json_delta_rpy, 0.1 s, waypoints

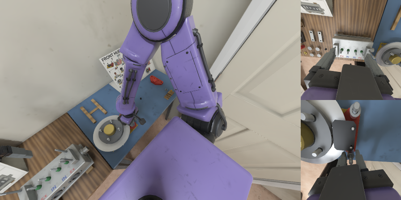R 335 -138 83, 0 0 -100, 32 -95 0, 29. L 448 287 244, 0 0 -100, 0 -100 0, 94. Base. Head -46 56. Camera 100 -50 659, 39 -40 -83, -72 -70 0

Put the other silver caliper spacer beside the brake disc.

{"right": {"position": {"x": 1.1, "y": -1.1, "z": 42.1}, "rotation": {"roll": -0.4, "pitch": 0.3, "yaw": 0.0}}, "left": {"position": {"x": -0.1, "y": -0.2, "z": 0.2}}, "head": {"pan": 0.1, "tilt": 0.0}}
